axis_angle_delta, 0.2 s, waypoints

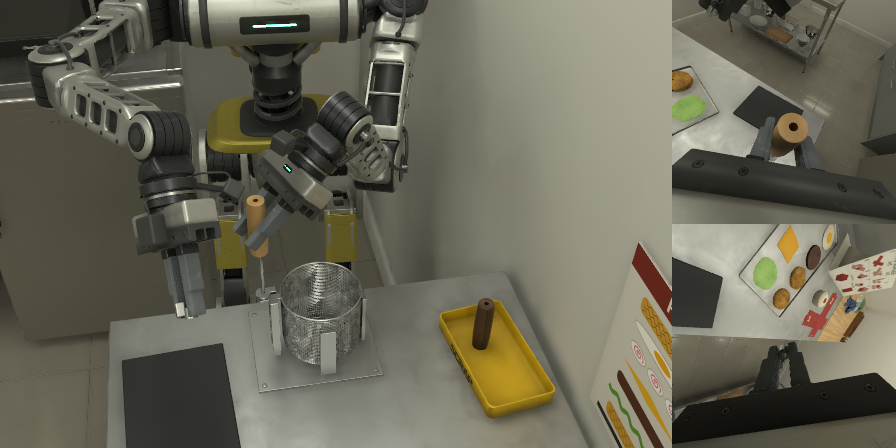R 710 -122 1158, 70 13 -71, 47 67 58, 14. L 527 -54 1107, 37 -68 -63, -88 -47 0, 26. Camera 1418 -7 1891, -75 6 -65, 9 100 0

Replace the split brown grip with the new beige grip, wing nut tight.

right position: 0.0 0.0 0.0; rotation: 0.06 1.00 -0.02 0.5; gripper: 0.0
left position: 0.0 0.0 -6.3; rotation: -0.14 0.08 0.99 0.4; gripper: 1.6
